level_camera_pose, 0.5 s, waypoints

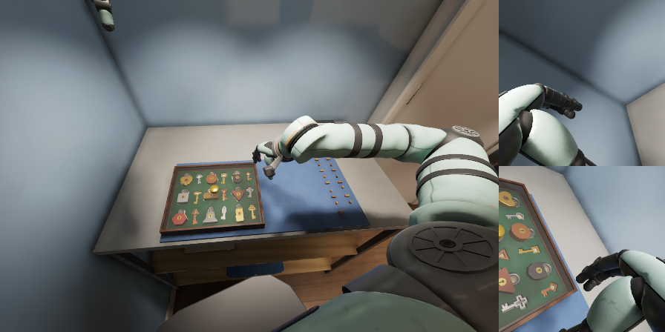R 55 405 348, 0 100 0, -49 0 87, 60, tips 13 3 105, 20 75 105, 6 76 106. L -195 49 321, -18 98 7, 47 15 -87, 81, tips 13 10 103, 18 -89 104, 3 -90 105. Base. Head -22 45. Camera 564, 2 75 66, 100 -3 0
R514601337500600500451500587060t500500500i500500500m500500500 L451512330482598507547515413081t500500500i500500500m500500500 B500500500 E500500

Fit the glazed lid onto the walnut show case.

R515601337500600500451500587060 E502500
